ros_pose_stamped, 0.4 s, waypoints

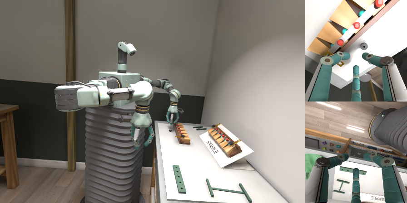R 351 -383 198, 0 0 -100, -8 100 0, 44, tips 0 -30 147, 26 15 147, -26 15 147. L 346 332 85, 0 0 -100, 13 -99 0, 35, tips 0 25 147, 22 -13 147, -22 -13 147. Base. Camera 613 -1028 547, -31 93 -21, 94 34 9
right_pose: {position: {x: 0.3514, y: -0.3829, z: 0.1984}, orientation: {x: 0.040, y: -0.999, z: -0.001, w: 0.000}}
right_gripper: {position: 0.0440}
right_thumb: {thumb_x: 0.0000, thumb_y: -0.0299, thumb_z: 0.1465}
right_index: {index_x: 0.0260, index_y: 0.0147, index_z: 0.1467}
right_middle: {middle_x: -0.0262, middle_y: 0.0150, middle_z: 0.1467}
left_pose: {position: {x: 0.3455, y: 0.3320, z: 0.0849}, orientation: {x: 0.998, y: 0.065, z: -0.003, w: 0.002}}
left_gripper: {position: 0.0353}
left_thumb: {thumb_x: 0.0000, thumb_y: 0.0254, thumb_z: 0.1469}
left_index: {index_x: 0.0223, index_y: -0.0128, index_z: 0.1469}
left_middle: {middle_x: -0.0223, middle_y: -0.0128, middle_z: 0.1468}
base: {forward: 0.0000, left: 0.0000, turn_left: 0.000}

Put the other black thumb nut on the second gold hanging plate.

right_pose: {position: {x: 0.3516, y: -0.3832, z: 0.1982}, orientation: {x: 0.040, y: -0.999, z: 0.000, w: 0.000}}
right_gripper: {position: 0.0441}
right_thumb: {thumb_x: 0.0000, thumb_y: -0.0300, thumb_z: 0.1465}
right_index: {index_x: 0.0259, index_y: 0.0144, index_z: 0.1467}
right_middle: {middle_x: -0.0257, middle_y: 0.0143, middle_z: 0.1470}
left_pose: {position: {x: 0.3493, y: 0.3025, z: 0.0744}, orientation: {x: 0.915, y: 0.403, z: -0.002, w: 0.002}}
left_index: {index_x: 0.0220, index_y: -0.0132, index_z: 0.1469}
left_middle: {middle_x: -0.0221, middle_y: -0.0133, middle_z: 0.1470}
